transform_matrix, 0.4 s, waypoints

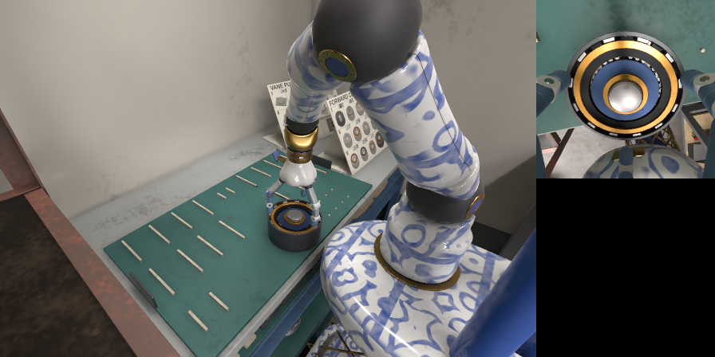R 353 11 107, 1 0 -100, -70 -72 -1, 122, tips 0 -69 146, 60 34 147, -60 35 147. Base. Camera 40 482 562, 55 -63 -54, -76 -65 -1
matrix: 0.718 -0.696 0.011 0.353 -0.696 -0.718 -0.001 0.011 0.009 -0.007 -1.000 0.107; gripper: 0.122; thumb: 0.000 -0.069 0.146; index: 0.060 0.034 0.147; middle: -0.060 0.035 0.147
base: 0.000 0.000 0.000

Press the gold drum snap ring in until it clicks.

matrix: 0.723 -0.691 0.004 0.353 -0.691 -0.723 0.004 0.011 0.000 -0.006 -1.000 0.118; gripper: 0.140; thumb: 0.000 -0.080 0.147; index: 0.070 0.040 0.147; middle: -0.069 0.040 0.147
